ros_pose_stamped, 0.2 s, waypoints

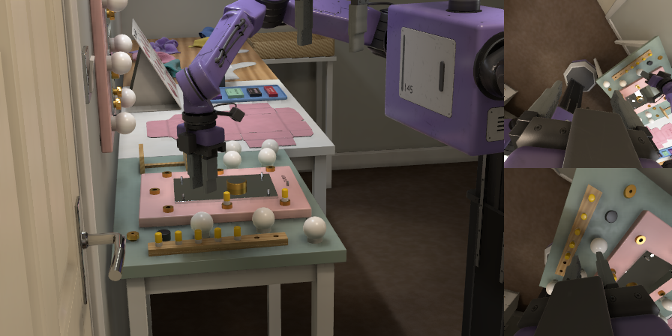R 555 -131 126, -1 -1 -100, 43 -90 0, 31. L 420 180 453, 0 0 -100, 46 -89 0, 94. Base. Camera 968 1364 662, -31 -90 -31, -94 33 -2
right_pose: {position: {x: 0.5553, y: -0.1314, z: 0.1264}, orientation: {x: 0.976, y: 0.219, z: -0.005, w: 0.002}}
right_gripper: {position: 0.0314}
left_pose: {position: {x: 0.4200, y: 0.1805, z: 0.4531}, orientation: {x: 0.971, y: 0.239, z: 0.001, w: 0.001}}
left_gripper: {position: 0.0940}
base: {forward: 0.0000, left: 0.0000, turn_left: 0.000}

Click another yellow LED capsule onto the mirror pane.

right_pose: {position: {x: 0.5788, y: -0.0989, z: 0.0720}, orientation: {x: 0.976, y: 0.219, z: -0.001, w: 0.000}}
left_pose: {position: {x: 0.4200, y: 0.1800, z: 0.4532}, orientation: {x: 0.971, y: 0.239, z: 0.000, w: 0.001}}
base: {forward: 0.0004, left: 0.0000, turn_left: -0.001}
